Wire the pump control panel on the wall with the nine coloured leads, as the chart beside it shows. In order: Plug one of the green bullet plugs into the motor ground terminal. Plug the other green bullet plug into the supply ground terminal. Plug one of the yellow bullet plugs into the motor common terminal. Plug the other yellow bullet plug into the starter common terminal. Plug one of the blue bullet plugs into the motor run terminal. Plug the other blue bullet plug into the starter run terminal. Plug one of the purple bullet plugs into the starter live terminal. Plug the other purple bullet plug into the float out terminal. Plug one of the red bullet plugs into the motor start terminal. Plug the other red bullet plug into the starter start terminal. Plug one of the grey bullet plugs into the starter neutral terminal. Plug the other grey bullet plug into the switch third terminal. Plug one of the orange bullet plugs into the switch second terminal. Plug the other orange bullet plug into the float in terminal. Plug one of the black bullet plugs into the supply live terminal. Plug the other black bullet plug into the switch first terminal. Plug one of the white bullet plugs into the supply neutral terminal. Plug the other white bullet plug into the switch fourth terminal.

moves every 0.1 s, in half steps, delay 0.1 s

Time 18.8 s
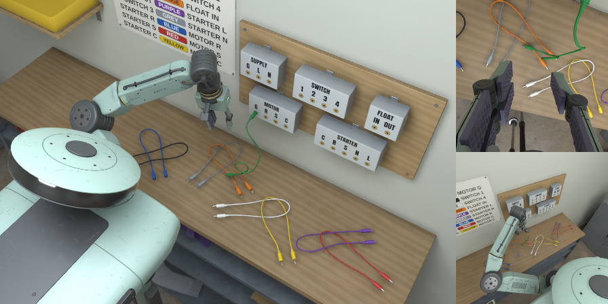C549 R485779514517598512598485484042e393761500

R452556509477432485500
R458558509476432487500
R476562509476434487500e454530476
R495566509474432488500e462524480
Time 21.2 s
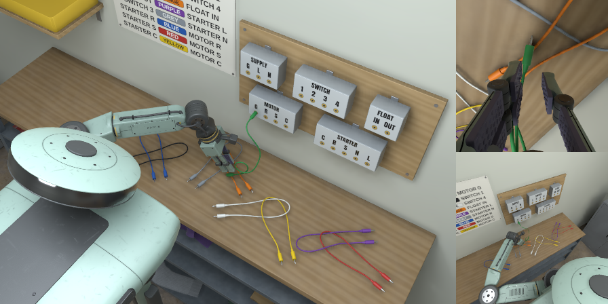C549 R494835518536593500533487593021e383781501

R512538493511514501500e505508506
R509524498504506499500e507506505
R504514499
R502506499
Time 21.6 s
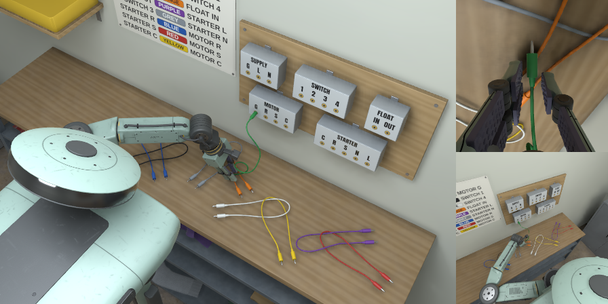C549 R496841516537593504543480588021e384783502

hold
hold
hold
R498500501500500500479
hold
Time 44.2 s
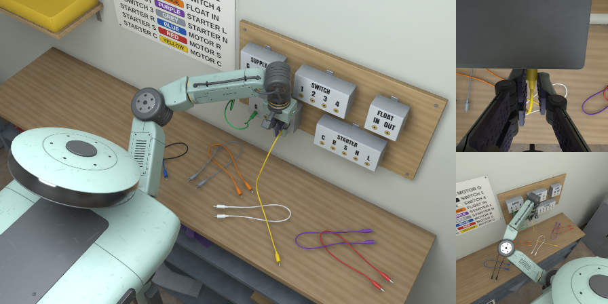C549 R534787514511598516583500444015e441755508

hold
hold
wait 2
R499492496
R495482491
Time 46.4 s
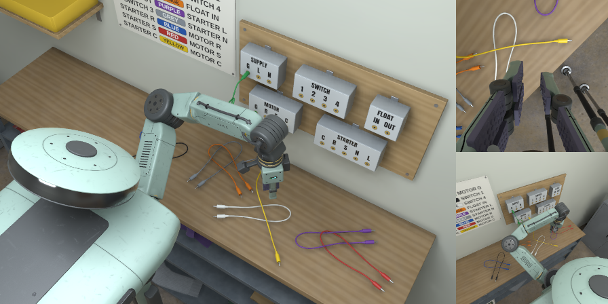C549 R524786455507600504498504400019e454756507

R511542451495572504500e549546506
R511554467495572504500e528538508
R507566481496572501500e510540512
R508572488494570500500e500536513
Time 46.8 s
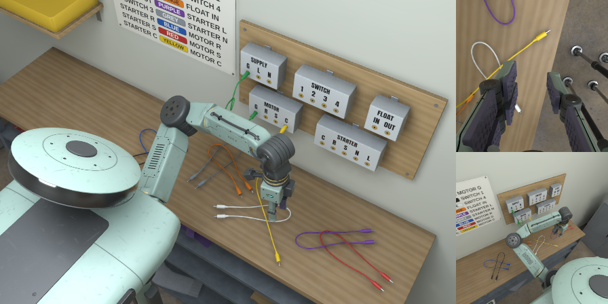C549 R526797447505600498447501415042e462765508

R508576491494572500500e497536513
R508576491493572498500e506554513
R506576492495568497500e512572514
R508576494495562497500e510574512
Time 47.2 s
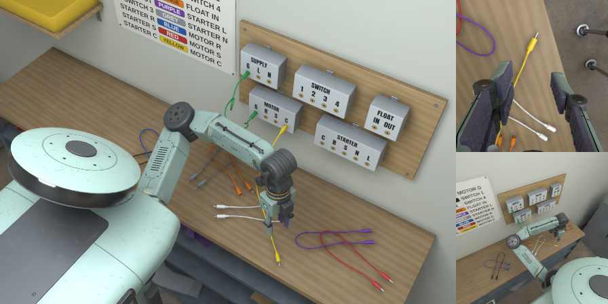C549 R528813445503600491412499453042e463777511

R507576496496548495500e505566509
R507572499497530497500e501558507
R504558502499514498500e498540504
R501538502e497522503
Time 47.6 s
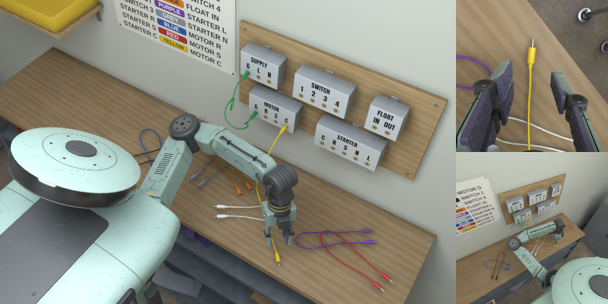C549 R529829445502599488403499477042e464789512

R501516502e496508501
R500506500e498502501
hold
hold
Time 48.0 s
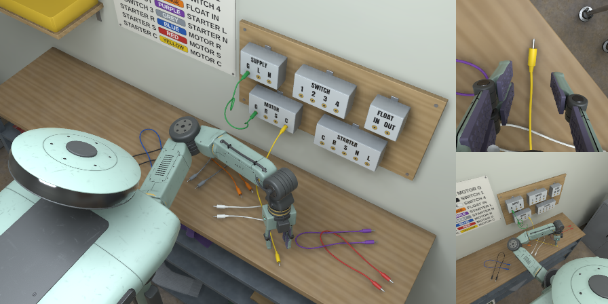C549 R529831445503599488403500477042e463790513

hold
hold
R500512500500504500479
R500528500500508500500
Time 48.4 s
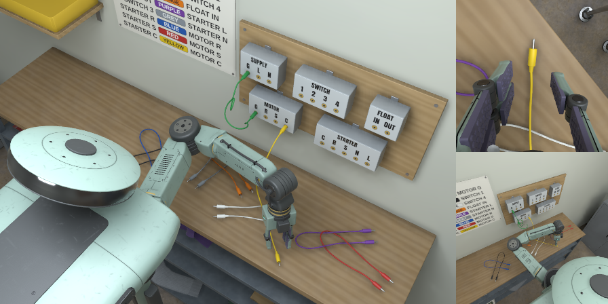C549 R529832445503599488402500478042e463790513

R500546500500510500500
R501556502500510500500
R500552500500508500500
R500540500
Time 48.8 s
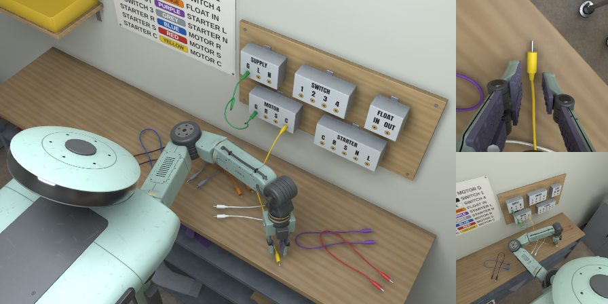C549 R529843445501599488401500485021e463797513

R500524500e494508502
R500514500e497500500
hold
hold
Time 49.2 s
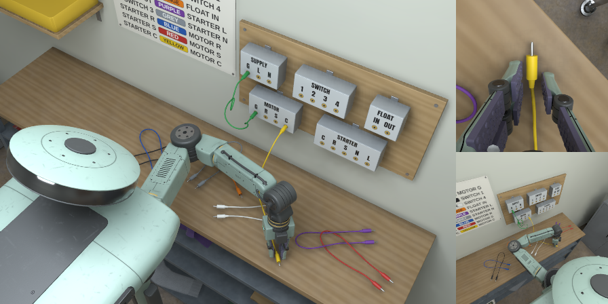C549 R529846445502599488401500485021e462798513

hold
hold
R500498500500500500479
hold
hold
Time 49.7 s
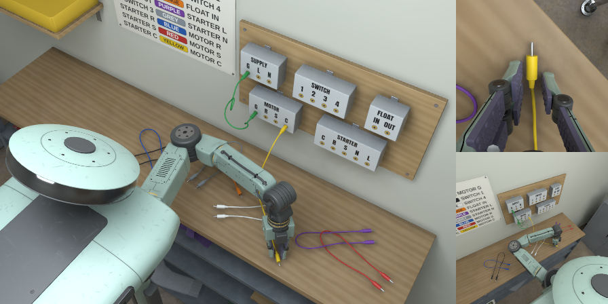C549 R529846445502599488401500485015e462798513

hold
hold
hold
hold
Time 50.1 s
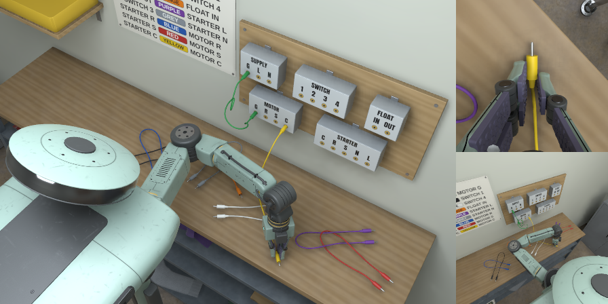C549 R529846445502599488401500485011e462798513

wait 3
R500504500
hold
R500504500
hold
hold
R500492500
R500480503
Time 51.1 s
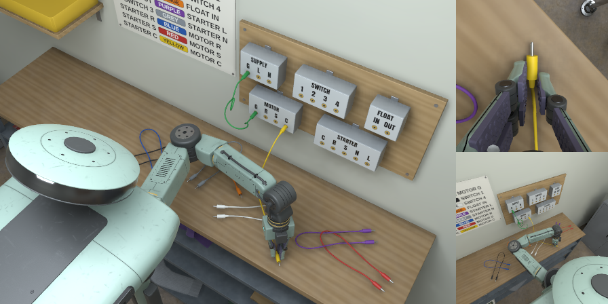C549 R529846445502599488401500485011e462798513

R501460504500494500500
R501442507501486502500
R505436512503468503500e503452500
R507438515504450505500
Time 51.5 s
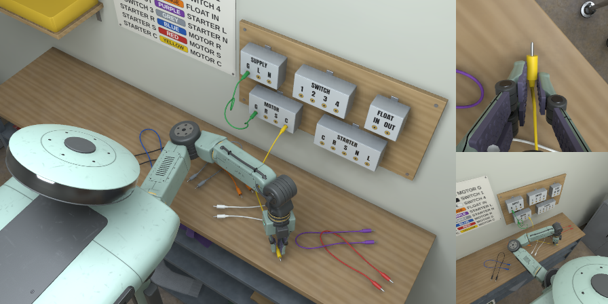C549 R530836446502599489403500477011e463791513

R508440519505438503500
R510440521505432503500
R510438521505428503500e498438494
R510440518504428502500e496436493
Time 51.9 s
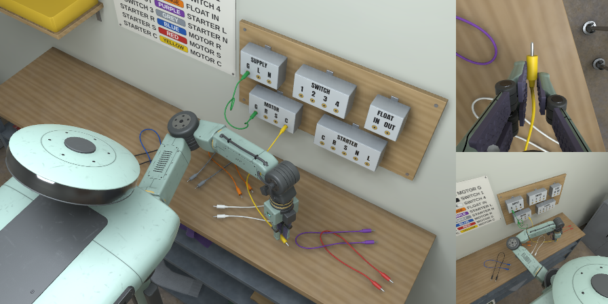C549 R531823450504600494424499435011e463779512

R511440519506428500500e495440491
R510440521504428499500e493440488
R510440521503428497500e490438488
R510440521505428496500
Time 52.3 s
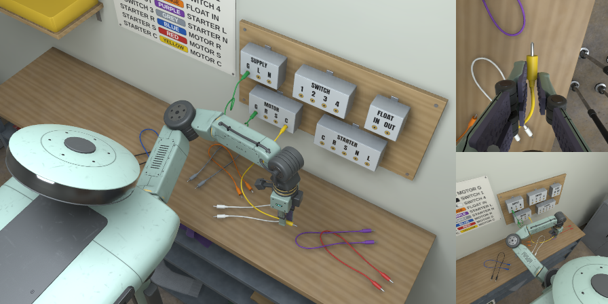C549 R534810454506600500468502405011e461766510

R510440521505428496500
R510440521503428495500
R510442521502430493500e485442479
R510440521502428493500e488442476
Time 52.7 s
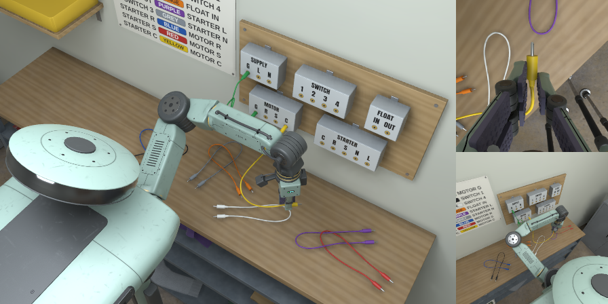C549 R536797459507600506521504402011e459754506

R512440524504428492500e501468483
R516444528502434490500e505480488
R525452545501442492500e501476486
R534460563502448493500e501474486
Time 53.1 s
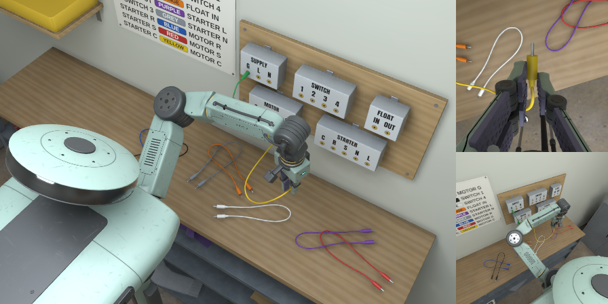C549 R539784465509599511567502426011e459747502

R543482573502464493500e508490491
R549502577500478494500e514504498
R546520571502488496500
R542530562
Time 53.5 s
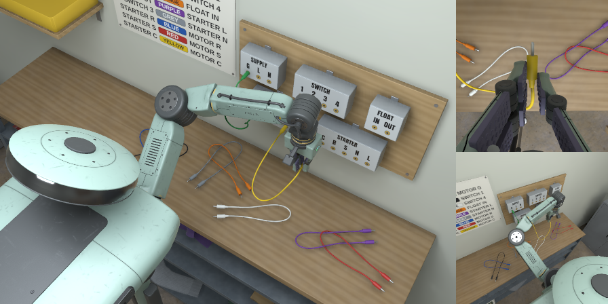C549 R548781480509599514583500444011e461747501

R535528551
R528522542
R519514529
R513508515
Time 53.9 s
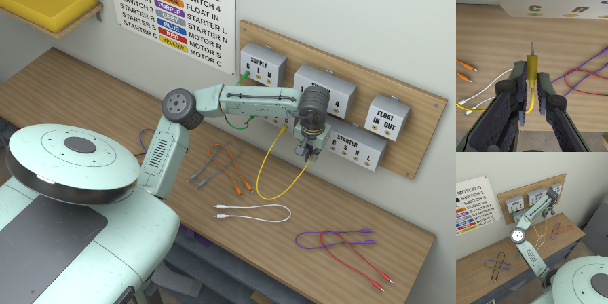C549 R555786491510598515584500445011e465752502

R506504508
hold
hold
hold
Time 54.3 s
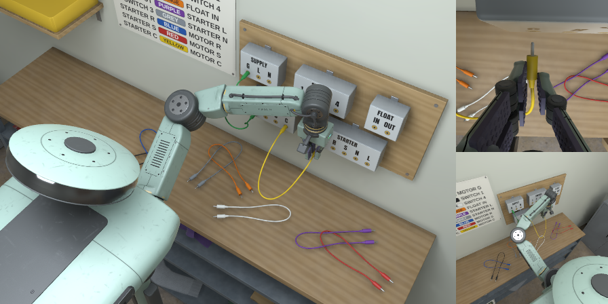C549 R556787492510598515583500445011e465752502

hold
R503498503500498500500
R506498508e503494495
R508500509
R506500508
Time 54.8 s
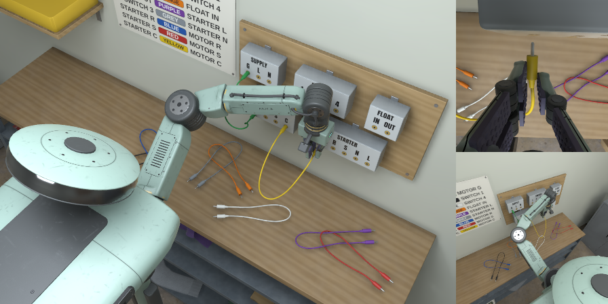C549 R557787493510598515584500445011e466751502

R505500509
R506500510
R508500509
R506500510
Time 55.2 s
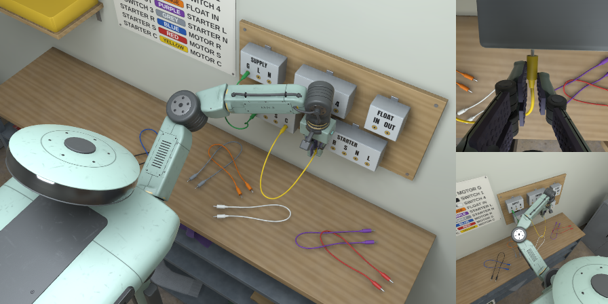C549 R558787495510598515584500445011e467752501

R505500509502498499500
hold
hold
R501500504502500499500
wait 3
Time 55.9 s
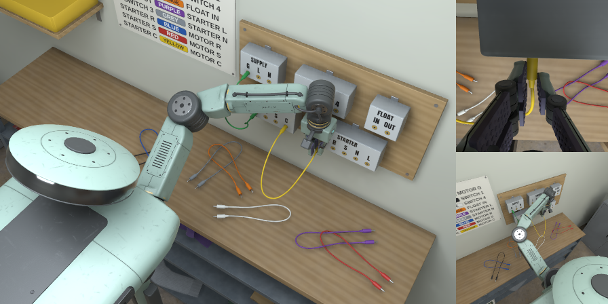C549 R559787496510598515584500446011e467752501

R505500509
R507500512
R510502515
R511502517
R511502519
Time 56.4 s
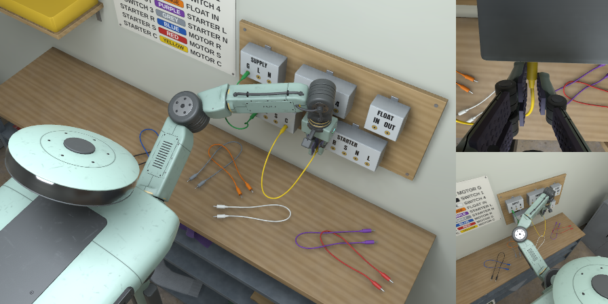C549 R559786496509599514584500446011e468752501

R510504518503500497500
R511504517
R513504518
R510504515
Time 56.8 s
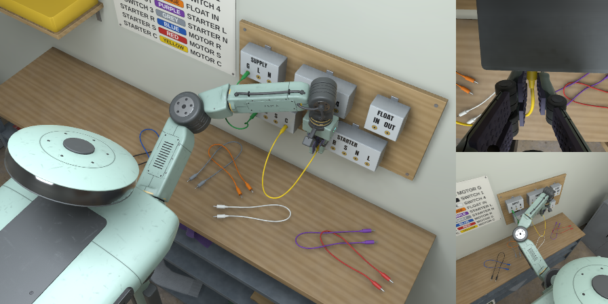C549 R560786497508599514584501445011e469753501

R507504512
R505504509
R504504507
hold
